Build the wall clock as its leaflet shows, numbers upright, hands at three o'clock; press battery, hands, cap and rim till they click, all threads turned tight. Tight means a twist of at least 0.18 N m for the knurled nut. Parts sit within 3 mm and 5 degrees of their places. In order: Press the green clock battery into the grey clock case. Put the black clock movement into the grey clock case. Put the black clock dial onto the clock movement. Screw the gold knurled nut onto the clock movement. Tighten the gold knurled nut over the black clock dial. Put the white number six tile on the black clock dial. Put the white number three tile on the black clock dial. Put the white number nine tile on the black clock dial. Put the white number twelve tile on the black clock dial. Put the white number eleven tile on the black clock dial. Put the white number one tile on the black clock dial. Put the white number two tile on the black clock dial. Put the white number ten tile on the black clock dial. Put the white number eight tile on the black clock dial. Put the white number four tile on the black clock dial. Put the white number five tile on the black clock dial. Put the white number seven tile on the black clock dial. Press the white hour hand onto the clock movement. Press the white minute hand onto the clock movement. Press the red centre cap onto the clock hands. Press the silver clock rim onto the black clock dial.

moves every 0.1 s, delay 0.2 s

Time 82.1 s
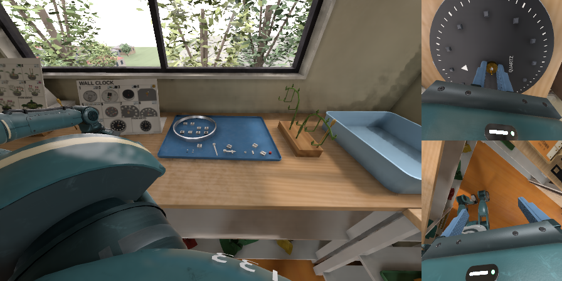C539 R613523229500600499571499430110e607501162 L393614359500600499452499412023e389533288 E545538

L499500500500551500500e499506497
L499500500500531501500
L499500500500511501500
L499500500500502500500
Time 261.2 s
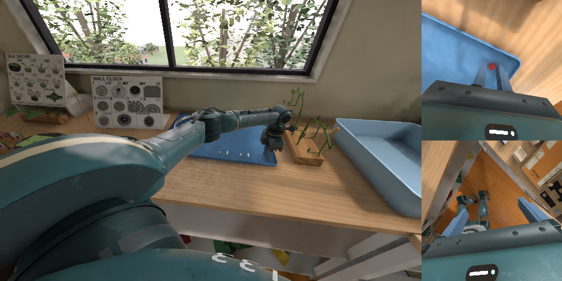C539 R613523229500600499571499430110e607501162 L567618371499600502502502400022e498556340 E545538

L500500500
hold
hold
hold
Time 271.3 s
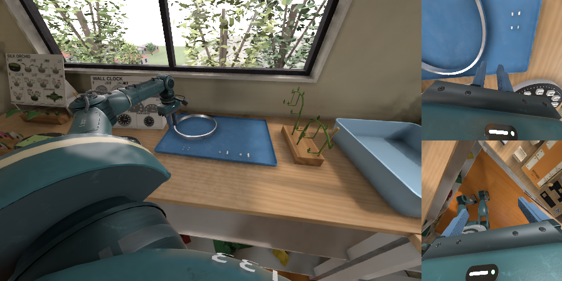C539 R613522229500600499571499430110e607501162 L455601407499600499447499415024e424544337 E545538

L501519506
L499510501
L499503500
hold
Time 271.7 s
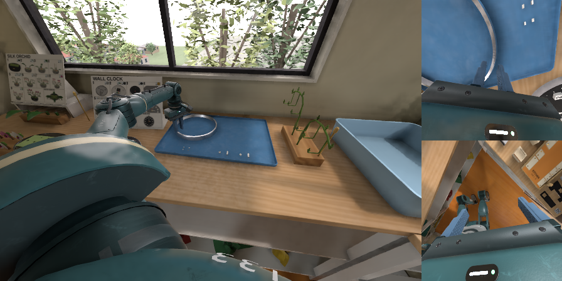C539 R613523229500600499571499430110e607501162 L459610413499600500431499428024e434548342 E545538

hold
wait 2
L498505499
L497510498
L498513498
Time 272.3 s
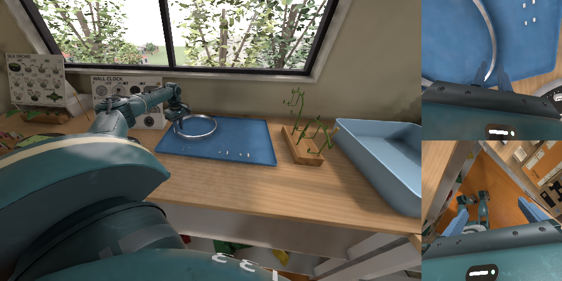C539 R613523229500600499571499430110e607501162 L458610413499600500431499427024e434549342 E545538

L499513499
L500510500
L500506500
L500503500
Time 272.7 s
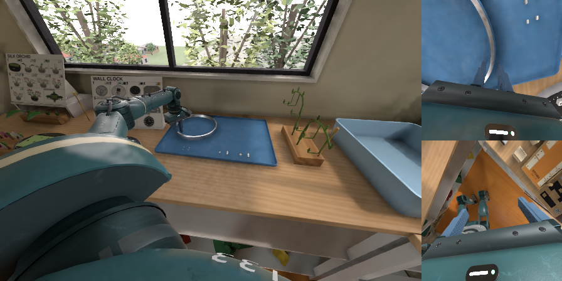C539 R613523229500600499571499430110e607501162 L457615412499600500431499427024e433550341 E545538

hold
hold
L500500500499500500476
hold
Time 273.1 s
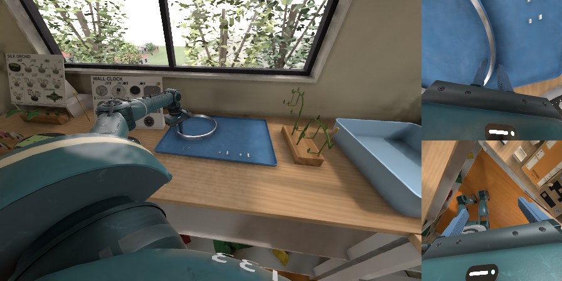C539 R613523229500600499571499430110e607501162 L457617412499600500431499427024e434551342 E545538

L501499500500500500500
hold
hold
hold
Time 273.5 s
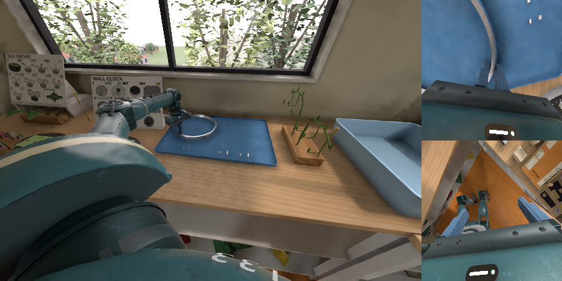C539 R613523229500600499571499430110e607501162 L458617412499600499431499427013e434551342 E545538

L500489500
L500477500
L503464498501502500500
L508456494500505500500
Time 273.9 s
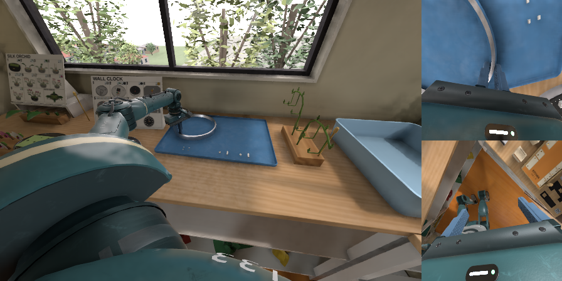C539 R613523229500600499571499430110e607501162 L458615412498600499431498427013e434550342 E545538

L520457485500508499500
L531463477500510499500
L539473471500511500500
L544480468500511500500
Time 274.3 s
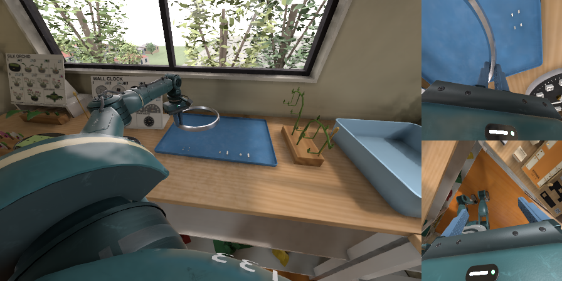C539 R613523229500600499571499430110e607501162 L462598409499600500427499432013e431545341 E545538

L545485467500511499500e503495503
L543486469499511499500
L536488473499511499500
L530491478500511499500
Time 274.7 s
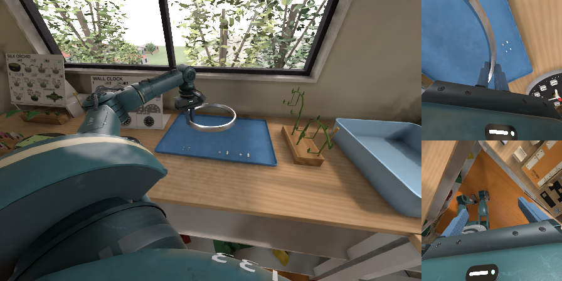C539 R613523229500600499571499430110e607501162 L480588396498600501417499445013e430543340 E545538

L521493485500510499500
L514495490500508500500
L507498495500504500500
hold
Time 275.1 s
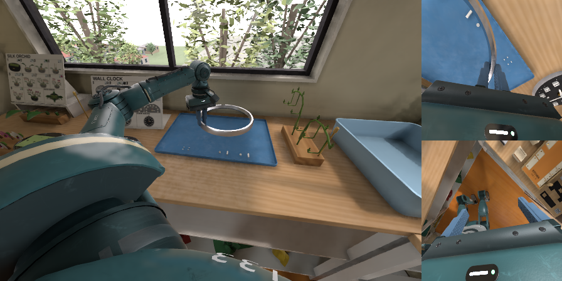C539 R613522229500600499571499430110e607501162 L493584387499600500409499459013e433543342 E545538

L500500500500500499500
hold
B500500501
B498503507
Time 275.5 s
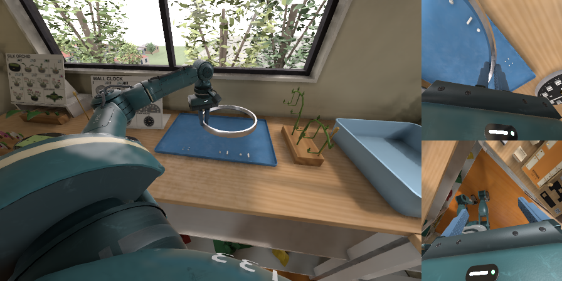C539 R613522229500600499571499430110e607501162 L494583385499600500407499463013e434543343 E545538

B494507519
B490512534
B486516547
B483519557
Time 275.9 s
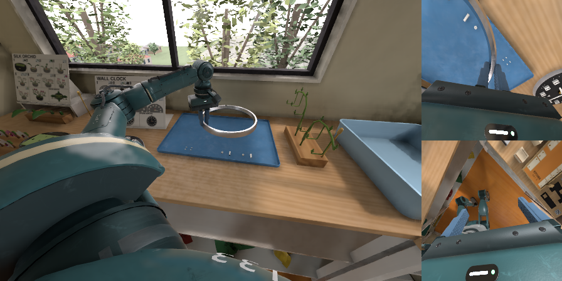C539 R613523229500600499571500430110e606501162 L494583385498600500407499463013e434543343 E545538

B480522565
L500499500 B478524571
B477524574
B477524574
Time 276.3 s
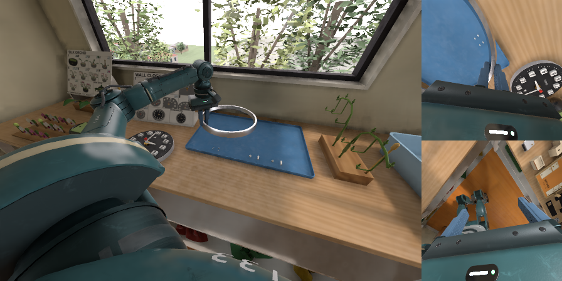C539 R613523229500600499571499430110e606501162 L494583385499600500407499462013e434543342 E545538

B478524572
B480522566
B483519556
B486516547
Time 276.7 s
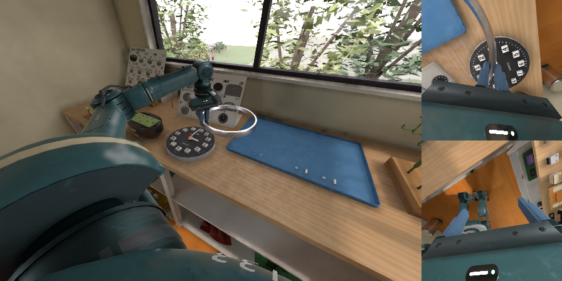C539 R613522229500600499571499430110e607501162 L494583385499600500407499462013e434543343 E545538

B490512535
B494507522
B498503510
B501503509
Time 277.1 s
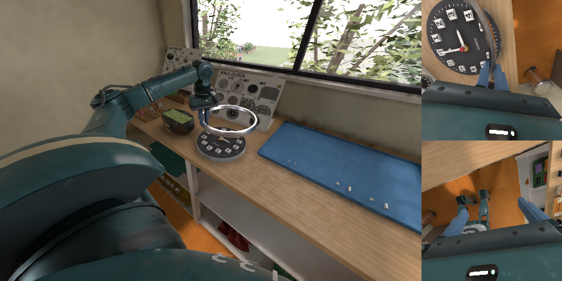C539 R613522229501600499571499430110e607501162 L494583385499600500407499462013e434543342 E545538

B505508519
B508514534
B510519548
L500501501500500499500 B512524559
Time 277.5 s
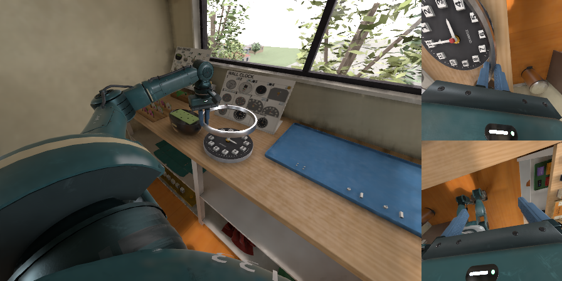C538 R613523229500600500571500430110e606501162 L494583385498600500407499463013e434543343 E545538

L500500500 B513527566
B514529571
B514530574
B515530574
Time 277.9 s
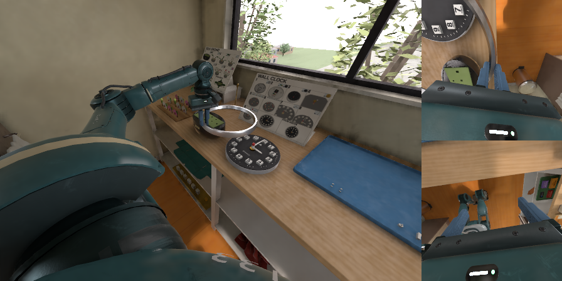C539 R613523229500600499571499430110e607501162 L494583385499600500407499463013e434543343 E545538

B514529572
B513526566
B511522557
B510518547
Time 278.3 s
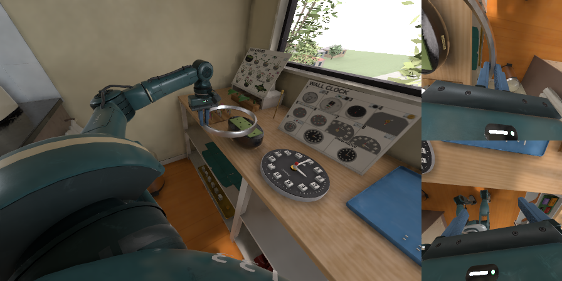C539 R613522229500600499571499430110e607501162 L494583385499600500407499463013e434543342 E545538

B507514534
B504509521
B502503509
hold
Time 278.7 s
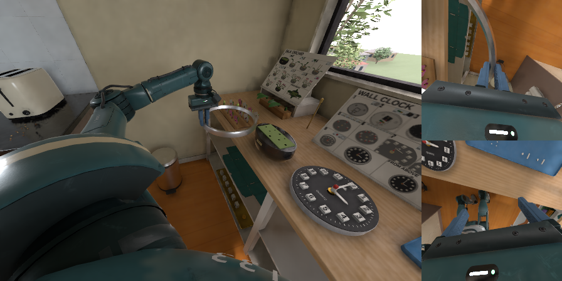C539 R613522229500600499571499430110e607501161 L494584385499600500407499463013e434543342 E545538

hold
hold
hold
hold
